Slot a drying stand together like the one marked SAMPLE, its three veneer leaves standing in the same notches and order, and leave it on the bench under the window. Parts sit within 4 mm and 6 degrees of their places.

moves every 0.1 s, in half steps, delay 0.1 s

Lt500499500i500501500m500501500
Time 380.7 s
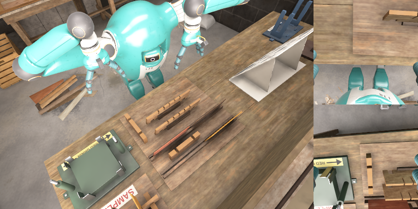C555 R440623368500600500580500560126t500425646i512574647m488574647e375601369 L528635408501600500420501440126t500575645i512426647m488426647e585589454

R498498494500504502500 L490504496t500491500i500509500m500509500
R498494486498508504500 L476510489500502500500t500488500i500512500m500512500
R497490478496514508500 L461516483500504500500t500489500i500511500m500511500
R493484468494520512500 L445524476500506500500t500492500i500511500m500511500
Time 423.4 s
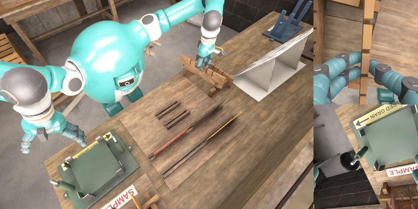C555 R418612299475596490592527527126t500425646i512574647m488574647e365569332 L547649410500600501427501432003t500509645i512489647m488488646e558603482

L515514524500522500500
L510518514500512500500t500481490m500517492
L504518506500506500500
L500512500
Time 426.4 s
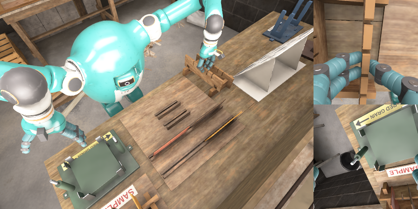C555 R418612299475596490592527527126t500425646i512574647m488574647e365569332 L549658414498600497421496439003t500509645i512489647m488489646e555605490

L500512500
L500512500
L500514502
L498516502
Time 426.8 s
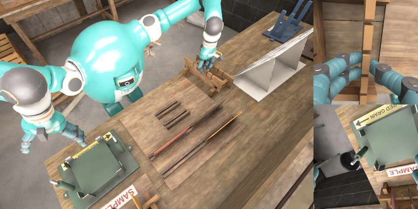C555 R418612299475596490592527527126t500425646i512574647m488574647e365569332 L549660413498600496421496439003t500509645i512489647m488489646e555605490

L498516502
L498516502
hold
hold
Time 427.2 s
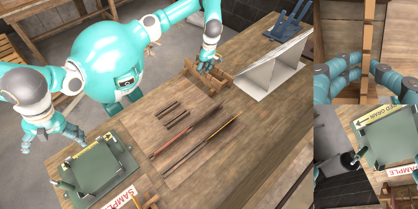C555 R418612299475596490592527527126t500425646i512574647m488574647e365569332 L549663414498600497420496440003t500509645i512489647m488489646e555606490

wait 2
L502504498
L502506498
L502510498
L502514498
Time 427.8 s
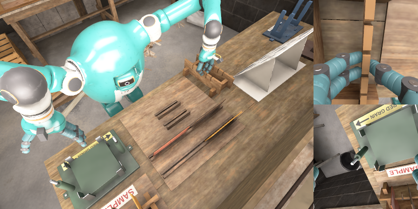C555 R418612299475596490592527527126t500425646i512574647m488574647e365569332 L549663414498600496421496439003t500509645i512489647m488489646e556606490

L500516498
L500516500
hold
hold
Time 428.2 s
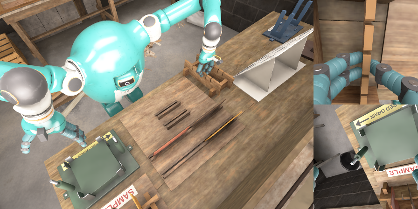C555 R418612299475596490592527527126t500425646i512574647m488574647e365569332 L549666413498600497421496439003t500510646i512490646m488490645e556606490

hold
hold
L500504498t500479489i500518492m500516493
L502508498502500500500
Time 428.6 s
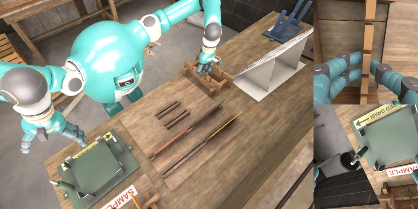C555 R418612299475596490592527527126t500425646i512574647m488574647e365569332 L549666413498600497420496439003t500510646i512490647m488490645e556607489

L502512498504498500500
L502514498
L500512500
L500510500
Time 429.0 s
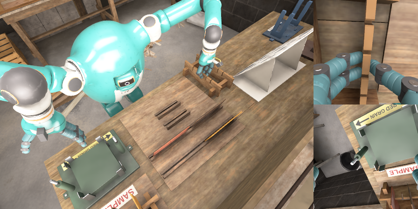C555 R418612299475596490592527527126t500425646i512574647m488574647e365569332 L549668413498600498421497439003t500510646i512490647m488489646e557607488

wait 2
Lt500482491i500515493m500514494
L500504500t500492497i500507498m500506498
Lt500501500i500499500m500499500
L500502500t500502500i500498500m500498500
L500498500t500503500i500497500m500497500
L500490500t500503500i500496500m500496500
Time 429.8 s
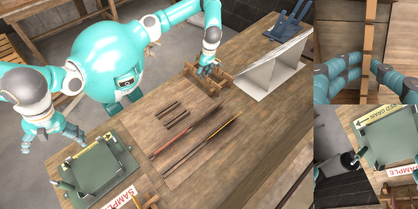C555 R418612299475596490592527527126t500425646i512574647m488574647e365569332 L549668413498600498421497439008t500513646i512488647m488487646e557608488

L500472500t500507499i500494499m500494500
L500458500500498500500i500495500m500496501
L502462498502488500500t500504500i500497500
L502474496502476500500
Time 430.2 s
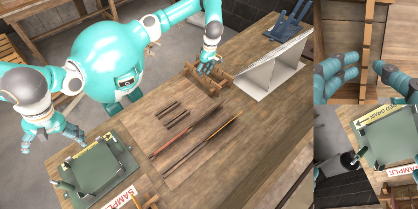C555 R418612299475596490592527527126t500425646i512574647m488574647e365569332 L550661413498600499423497436020t500519645i512482647m488482647e556606488

L504480492500468500500
L506482490500464500500e500490492
L508486488502464500500
L510488486502464500500
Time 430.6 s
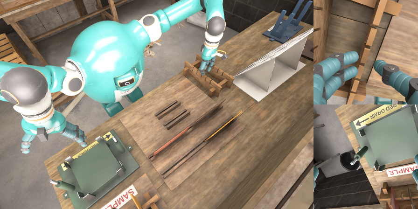C555 R418612299475596490592527527126t500425646i512574647m488574647e365569332 L551657411498600498439498421020t500520646i512482647m488482647e557605487

L512490484500464500500
L512490484500464500500
L512490484502464500500
L511492482502464500500
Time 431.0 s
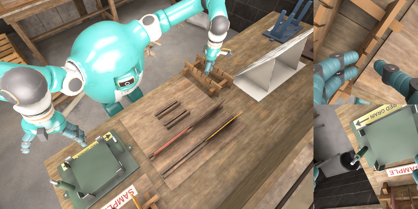C555 R418612299475596489592527527126t500425646i512574647m488574647e365569332 L554655408498600499466498406020t500520646i512482647m488482647e558605482

L511494482500464498500
L512496484500464498500
L512496484502464500500
L513494482502464500500
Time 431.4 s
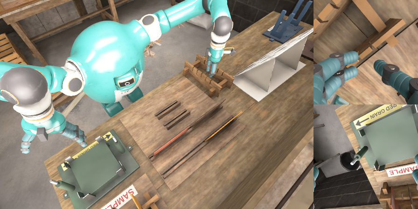C555 R418612299475596489592527527126t500425646i512574647m488574647e365569332 L556654404499600499493499400020t500520646i512482647m488482647e559605478

L513494480500464500500
L513496482500464498500
L512498484500464498500
L513498482500464500500
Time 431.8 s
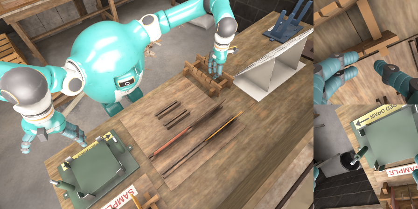C555 R418612299475596490592527527126t500425646i512574647m488574647e365569332 L559653400500600499520499402020t500520646i512482647m488482647e560606474

L513500482502464500500e503494480
L513500482502464500500
L512502484500466500500
L510508486500470500500
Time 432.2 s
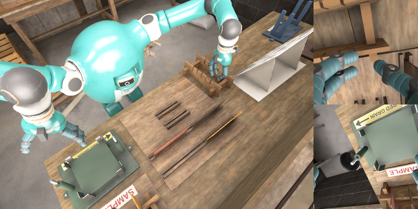C555 R418612299475596490592527527126t500425646i512574647m488574647e365569332 L562653397500600500545500411020t500520646i512482647m488482647e561605470

L506508490500474498500
L504510494500480498500
L502514498500488500500
L500518500500492500500
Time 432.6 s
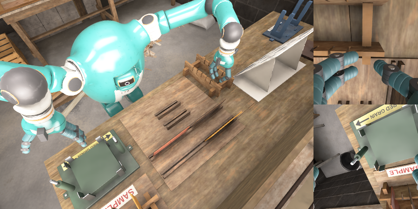C555 R418612299475596490592527527126t500425646i512574647m488574647e365569332 L563654395501600500558500419020t500520646i512482647m488482647e561606469

L500512500
L500504500500500500500
hold
hold
L500504502t500494500i500505500m500505500
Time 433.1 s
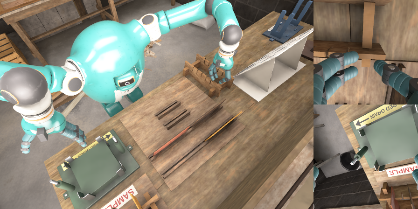C555 R418612299475596490592527527126t500425646i512574647m488574647e365569332 L563656395501600500560500420020t500520646i512482647m488482647e562606469

L502508502
L502510502t500494500i500505500m500505500
L500512500t500494500i500505500m500506500
L500514500t500494500i500505500m500505500
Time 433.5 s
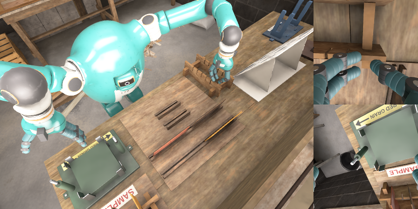C555 R418612299475596490592527527126t500425646i512574647m488574647e365569332 L563658395501600500560500420009t500513646i512487647m488487647e562607469

L500514500t500494500i500505500m500506500
L500512502t500495500i500505500m500506500
L500510500t500498500i500503500m500503500
L500508500t500494497i500505498m500505498
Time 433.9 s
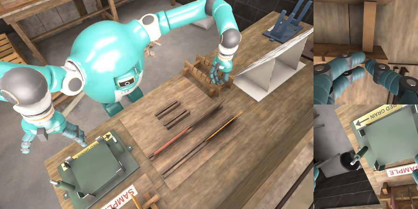C555 R418612299475596490592527527126t500425646i512574647m488574647e365569332 L563661396501600500560500420000t500506646i512493647m488493647e562608469

L500508500t500486493i500511495m500510495
L500510500t500480489i500516492m500516492
L500510502t500481489i500515492m500516492
L500512502t500488493i500510495m500511495
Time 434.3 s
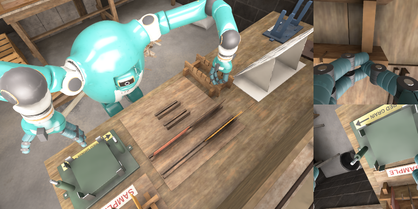C555 R418612299475596490592527527126t500425646i512574647m488574647e365569332 L563662395501600500560499420000t500501643i512497645m488497645e562608469

L500514502502500502500t500495498i500504498m500505498
L500516502t500502501i500499500m500499500
L500518502t500500499i500502500m500502499
Lt500492495i500509496m500509495
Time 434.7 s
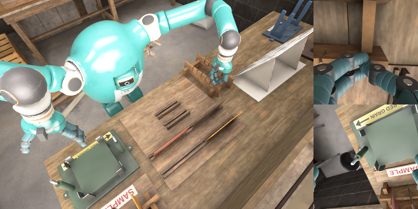C555 R418612299475596490592527527126t500425646i512574647m488574647e365569332 L563662395501600500560500420000t500500643i512495646m488495646e562609469

Lt500485491i500515492m500515492
Lt500486492
hold
Lt500488493i500512494m500512494
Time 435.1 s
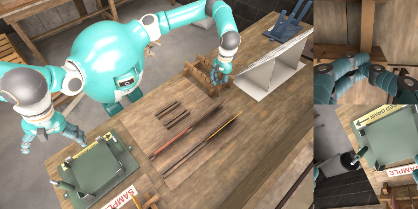C555 R418612299475596490592527527126t500425646i512574647m488574647e365569332 L563663395501600500560499420000t500499641i512497644m488497645e562609469

Li500511494
L500516502
L502516500t500489493i500511495m500511495
Lt500490493i500510495m500511494
L502514500
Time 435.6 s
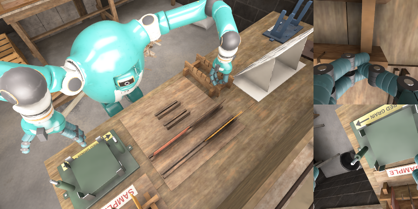C555 R418612299475596490592527527126t500425646i512574647m488574647e365569332 L563663395500600500560500420000t500498639i512497644m488497645e562609469

Lt500492494m500510495
hold
Li500509495
hold
L502506502t500500499i500502499m500502499
L500500502500500500500t500517505i500487502m500487502
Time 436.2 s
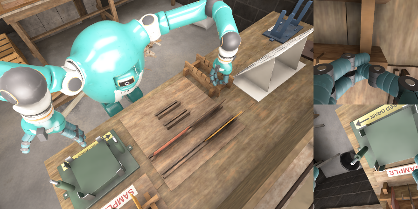C555 R418612299475596490592527527126t500425646i512574647m488574647e365569332 L563663395500600501560500420000t500498638i512497644m488497644e562609469

L502484500t500525506i500480503m500477503
L502468500500504500500i500483503m500479503
L500472500500514500500t500518503i500486501m500486501
L498484500500522500500t500509502m500495500
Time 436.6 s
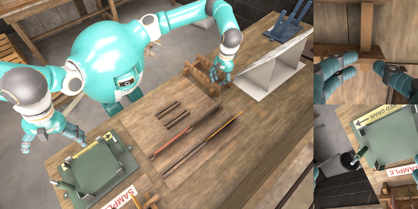C555 R418612299475596490592527527126t500425646i512574647m488574647e365569332 L563659395500600500556500417028t500523644i512479647m488476647e562608469

L500490500500528500500t500504501i500496500
L500490500500534500500
L498492500500536500500t500499500
L498492502500536500500e498492500
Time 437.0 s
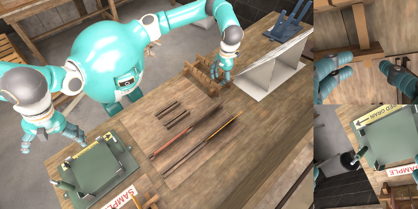C555 R418612299475596490592527527126t500425646i512574647m488574647e365569332 L563656395500600500535500406035t500527645i512475647m488475647e562608468

L498494502500536500500
L498494504500536500500
L496496506500536500500
L496498508500536500500
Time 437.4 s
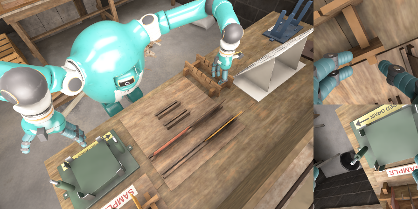C555 R418612299475596490592527527126t500425646i512574647m488574647e365569332 L563655396500600500508500400034t500526645i512475647m488475647e562607469

L494500508500536500500
L494500506500536500500
L496500506500536500500
L496500508500536500500
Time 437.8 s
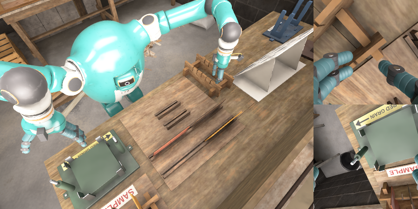C555 R418612299475596490592527527126t500425646i512574647m488574647e365569332 L561655397500600500481500402034t500526645i512475647m488475647e561607471

L494500508500536500500
L494502508500536500500
L496502506500538500500
L496502506500536500500
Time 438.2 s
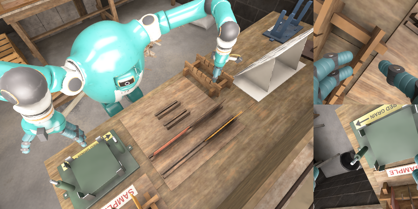C555 R418612299475596490592527527126t500425646i512574647m488574647e365569332 L560655399500600500454501411034t500526645i512475647m488475647e561608472

L496502508500536500500
L496502508500536500500e498496504
L496504506500534500500e498496504
L496504504500530500500
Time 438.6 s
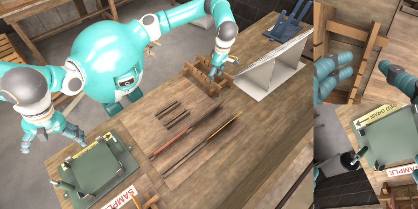C555 R418612299475596490592527527126t500425646i512574647m488574647e365569332 L559656400501600500433501426034t500526645i512475647m488475647e561607474

L498506502500526500500
L498504502500522500500
L498508502500516500500
L500510500500510500500
